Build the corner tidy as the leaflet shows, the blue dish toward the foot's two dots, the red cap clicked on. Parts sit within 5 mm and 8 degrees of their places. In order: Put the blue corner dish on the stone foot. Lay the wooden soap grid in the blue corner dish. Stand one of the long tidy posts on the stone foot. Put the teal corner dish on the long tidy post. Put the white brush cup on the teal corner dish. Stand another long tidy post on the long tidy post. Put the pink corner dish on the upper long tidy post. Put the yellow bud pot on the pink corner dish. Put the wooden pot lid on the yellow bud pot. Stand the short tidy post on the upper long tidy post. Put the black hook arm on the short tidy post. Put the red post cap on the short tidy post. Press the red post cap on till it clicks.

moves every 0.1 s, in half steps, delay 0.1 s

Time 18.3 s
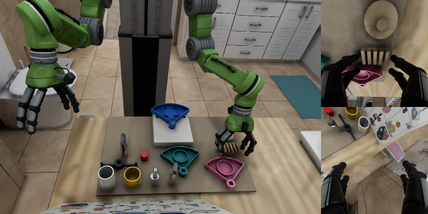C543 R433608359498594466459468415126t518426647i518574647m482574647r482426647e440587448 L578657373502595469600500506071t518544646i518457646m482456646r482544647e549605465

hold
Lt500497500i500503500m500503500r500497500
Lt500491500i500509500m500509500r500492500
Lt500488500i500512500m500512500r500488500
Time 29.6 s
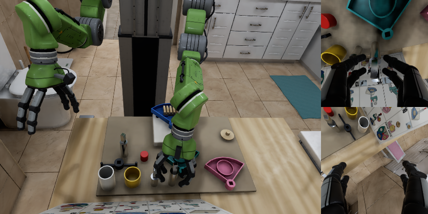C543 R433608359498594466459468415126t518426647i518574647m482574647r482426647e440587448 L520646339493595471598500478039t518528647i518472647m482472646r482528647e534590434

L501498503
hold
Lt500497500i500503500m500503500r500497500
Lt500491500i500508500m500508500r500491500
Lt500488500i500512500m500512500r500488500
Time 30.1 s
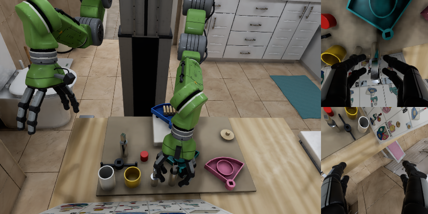C543 R433608359498594466459468415126t518426647i518574647m482574647r482426647e440587448 L520646339493595470598500478034t518525647i518475647m482475646r482525647e534590434

Lt500492500i500508500m500508500r500492500
Lt500495498i500508498m500508498r500492498
Lt500490495i500516493m500513494r500486494
Lt500484492i500524489m500521490r500479490
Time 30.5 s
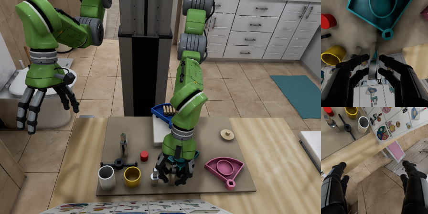C543 R433608359498594466459468415126t518426647i518574647m482574647r482426647e440587448 L520646339493595470598500478021t518518646i518481646m482489643r482510644e534590434

Lt500483493r500482491
L502494501t500482493i500524490m500512495r500488494
L501478503r500489495
L501460506
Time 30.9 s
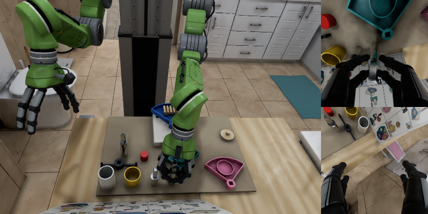C543 R433608359498594466459468415126t518426647i518574647m482574647r482426647e440587448 L520644338493595470598500478020t518517646i518481646m482494641r482506641e534590434

L501442523
L502430543
L503434570500498500500
L504444590e505534557
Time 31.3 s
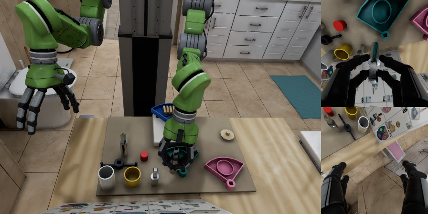C543 R433608359498594466459468415126t518426647i518574647m482574647r482426647e440587448 L520631347493595469598500479020t518517646i518481646m482494642r482505642e535592440

L503460604e505536567
L503470609e504532571
L503480609e505526577
L503488609e509524579
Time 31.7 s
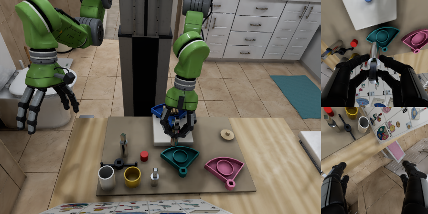C543 R433608359498594466459468415126t518426647i518574647m482574647r482426647e440587447 L521624369493595469598500479020t518517646i518481646m482494642r482505642e536600457

L503496609503498499500
L503504602
L502508579
L503512553
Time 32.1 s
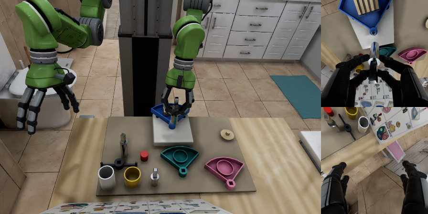C543 R433608359498594466459468415126t518426647i518574647m482574647r482426647e440587447 L521624390494595469598500480020t518517646i518481646m482494642r482505642e539604474

L501514530
L501512516
L500506507
L499502504
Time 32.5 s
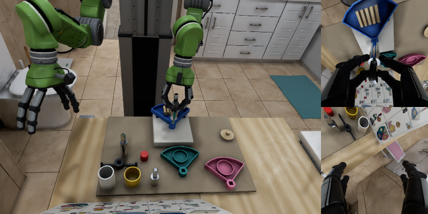C543 R433608359498594466459468415126t518426647i518574647m482574647r482426647e440587447 L522626394494595470598500480020t518517646i518481646m482494642r482505642e539604479

hold
hold
hold
hold
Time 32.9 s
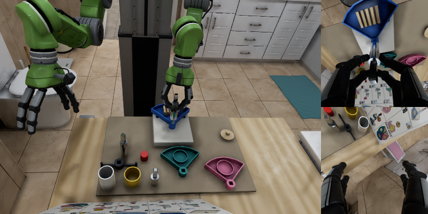C543 R433608359498594466459468415126t518426647i518574647m482574647r482426647e440587447 L521626394494595470598500480020t518517646i518481646m482494642r482505642e539604479

L502504501501502503500
L503508502501504506500
L503510502502504504500
L501510503502504501500
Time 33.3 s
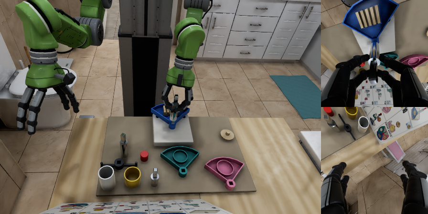C543 R433608359498594466459468415126t518426647i518574647m482574647r482426647e440587447 L522628394491595471597503478020t518517646i518481646m482494642r482505642e540605479

L499510502500504500500
L501510503498500499500
L503506502498490499500
L502506504500482500500
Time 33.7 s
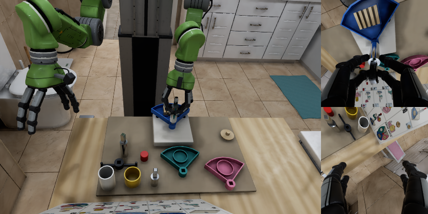C543 R433608359498594466459468415126t518426647i518574647m482574647r482426647e440587447 L522630394492595471598502479020t518517646i518481646m482494642r482505642e540605480

L501506503500486500500
L502510501500496500500
L502512501500506500500
L499512502499510502500
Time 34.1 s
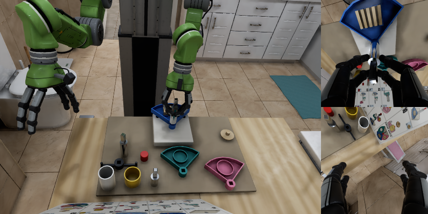C543 R433608359498594466459468415126t518426647i518574647m482574647r482426647e440587447 L522633394493595471599502483020t518517646i518481646m482494642r482505642e540605481

L499506502
L501502503500502500500
hold
hold
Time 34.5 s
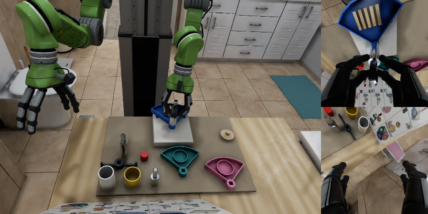C543 R433608359498594466459468415126t518426647i518574647m482574647r482426647e440587447 L522634394492595471598503481020t518517646i518481646m482494642r482505642e540605481

hold
hold
L501500503
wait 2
L501502503t500491497i500513496m500505498r500495498
Lt501500500i500501500m500501500r500499500
Lt500501500i500499500m500499500r500501500
Lt500501500i500498500m500498500r500501500
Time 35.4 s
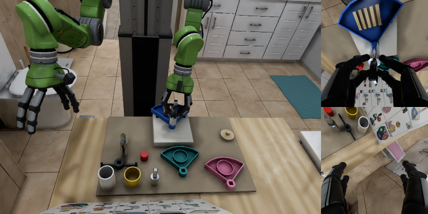C543 R433608359498594466459468415126t518426647i518574647m482574647r482426647e440587447 L522634394492595471598503481023t518519647i518480646m482493642r482507643e540605482

Lt500502500i500498500m500498500r500502500
Lt500502500i500498500m500497500r500503500
Lt500509500i500492500m500487502r500514502
Lt500508500i500493500m500484503r500517503
